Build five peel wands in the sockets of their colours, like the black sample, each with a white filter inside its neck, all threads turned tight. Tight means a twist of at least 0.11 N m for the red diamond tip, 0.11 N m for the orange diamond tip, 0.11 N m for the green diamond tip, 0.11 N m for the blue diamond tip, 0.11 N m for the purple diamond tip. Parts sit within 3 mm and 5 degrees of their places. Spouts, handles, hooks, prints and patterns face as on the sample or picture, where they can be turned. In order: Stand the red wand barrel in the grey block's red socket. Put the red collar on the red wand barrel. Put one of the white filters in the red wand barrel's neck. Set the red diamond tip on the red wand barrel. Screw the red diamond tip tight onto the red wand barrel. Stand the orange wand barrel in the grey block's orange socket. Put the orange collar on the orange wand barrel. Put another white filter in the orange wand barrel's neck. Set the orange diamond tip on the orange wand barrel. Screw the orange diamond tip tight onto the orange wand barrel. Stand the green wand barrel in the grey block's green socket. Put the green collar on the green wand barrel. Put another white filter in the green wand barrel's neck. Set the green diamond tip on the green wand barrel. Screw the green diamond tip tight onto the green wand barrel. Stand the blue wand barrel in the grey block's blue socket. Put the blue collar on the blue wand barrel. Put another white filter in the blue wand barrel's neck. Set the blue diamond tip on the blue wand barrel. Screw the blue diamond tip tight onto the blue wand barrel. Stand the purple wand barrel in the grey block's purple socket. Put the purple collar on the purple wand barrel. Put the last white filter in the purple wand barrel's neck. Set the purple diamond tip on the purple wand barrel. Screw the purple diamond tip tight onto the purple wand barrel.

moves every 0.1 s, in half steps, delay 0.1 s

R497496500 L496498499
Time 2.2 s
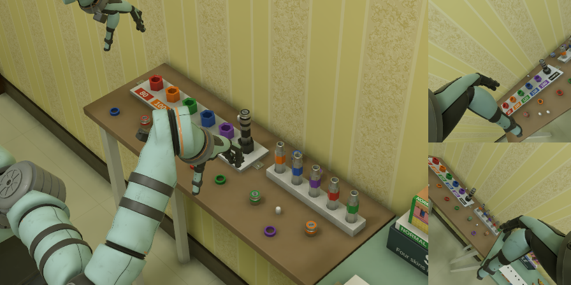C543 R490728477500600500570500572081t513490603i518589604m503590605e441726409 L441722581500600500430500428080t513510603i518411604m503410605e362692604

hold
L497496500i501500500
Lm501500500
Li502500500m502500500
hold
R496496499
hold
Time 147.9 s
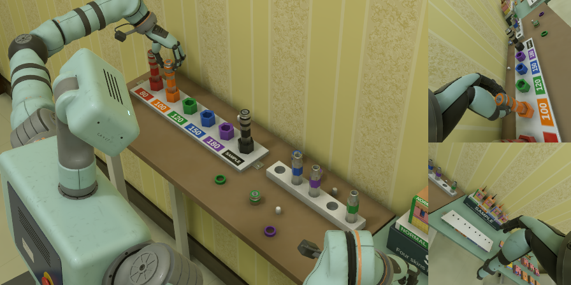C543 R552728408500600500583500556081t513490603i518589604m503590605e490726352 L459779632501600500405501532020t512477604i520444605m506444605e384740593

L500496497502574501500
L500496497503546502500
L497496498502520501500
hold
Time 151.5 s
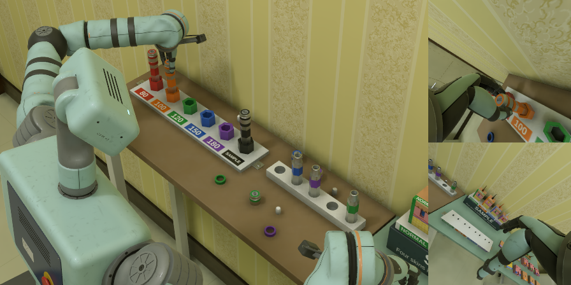C543 R552728408500600500583500556081t513490603i518589604m503590605e491726352 L459779632500600500534500406024t513480605i520443605m506443605e393735595

L498498499500530500500t500500499m500499500
L498498499500550500500t500497499i500499500m500502499
L496498499500574500500t500493498i499501499m499504498
L496498499498594499500t500488498i499503499m499506498
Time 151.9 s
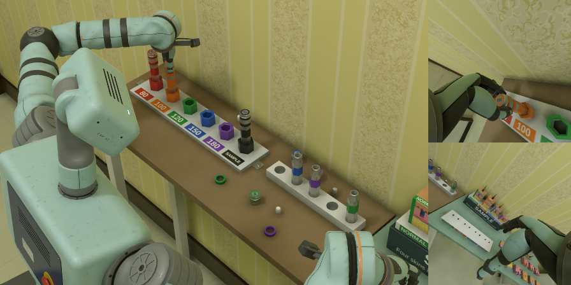C543 R552728408500600500583500556081t513490603i518589604m503590605e491726352 L459779632500600500512500401023t513480604i520445606m506444606e387734594

L498498499498602499500i499505498
L498498499500604500500
L498498499498604499500m500506498
L497498500500604497500
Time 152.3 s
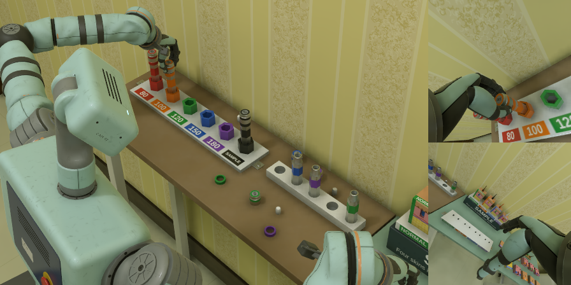C543 R552728407500600500583500556081t513490603i518589604m503590605e491726352 L459779632499600500442499419020t514478605i520444605m505445605e375728590

L499498502500602497500t499490497e506514505
L499496502500602497500
L500496500498604499500
L498496499498604499500
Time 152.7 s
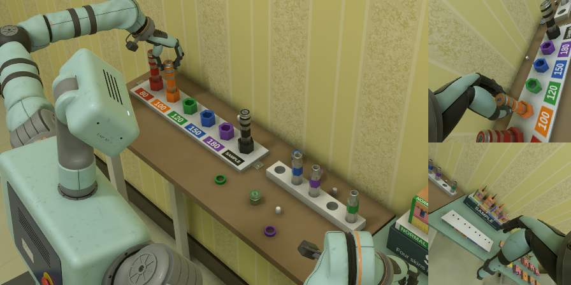C543 R552728408500600500583500556081t513490603i518589604m503590605e491727352 L459779632499600500402499483020t513478604i520445605m505445605e375731590

L498496499500604497500
L500498497501600498500
L500496497502584501500
L500496497500560503500
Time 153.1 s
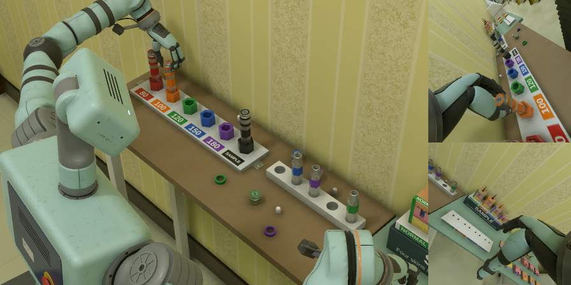C543 R552728408500600500583500556081t513490603i518589604m503590605e491727352 L459779632501600499417501556020t513478604i520445605m505445605e392743595

L500496497500532503500
hold
L497496498502502501500
hold
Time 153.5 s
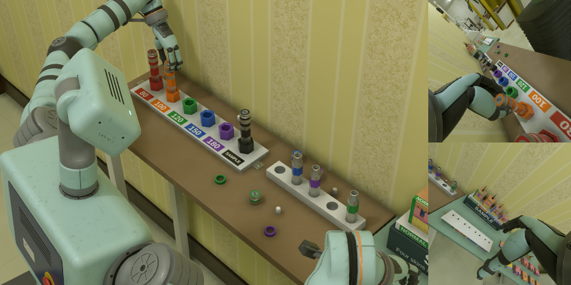C543 R552728408500600500583500556081t513490603i518589604m503590605e491727352 L459779632500600499437501577020t513478604i520445605m505445605e402743596

Lt499493498i500504499m500505498
L497496498500496500500t500498500i500501500m500502500
L497496498500494500500t500501500i500499500m500499500
L496496499500492500500t500501500i500498500m500498500
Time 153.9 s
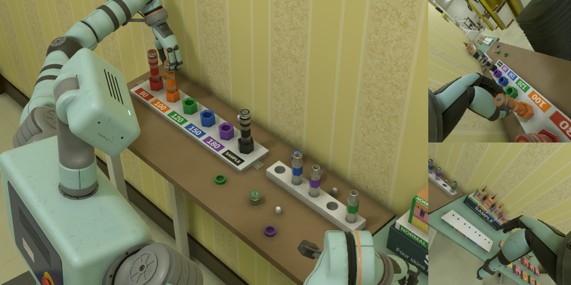C543 R552728408500600500583500556081t513490603i518589604m503590605e491727352 L459779632500600500436500577021t513479604i520445605m505445605e401743596

L497496500500484500500t500501500i500498500m500498500
L498498499500466500500t500502500i500497500m500498500
L497498498500444500500t500503500i500497500m500497500
L496496499500420500500i500499500
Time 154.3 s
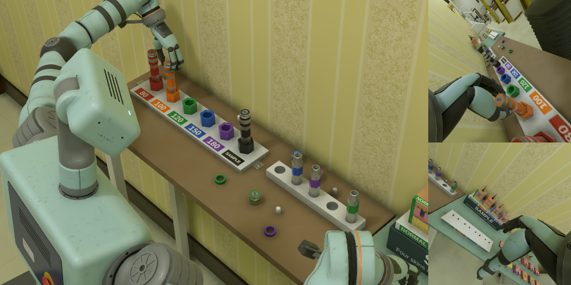C543 R552728408500600500583500556081t513490603i518589604m503590605e491727352 L459779632500600500425500567025t513480604i520442605m505442606e396743596

L497496498500404500500
L500498497501398498500
L500498497501396498500
L500496497501396498500
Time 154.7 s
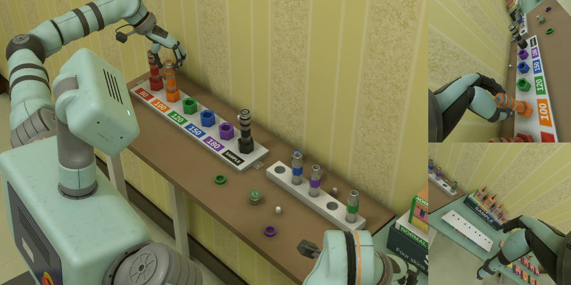C543 R552728408500600500583500556081t513490603i518589604m503590605e491727352 L458779632499600500400499505029t512483604i520441605m505440606e378736592

L500496497501396498500m500499500
L500498497500398497500
L498498499500396497500i500499500m500499500
L499496502501394498500
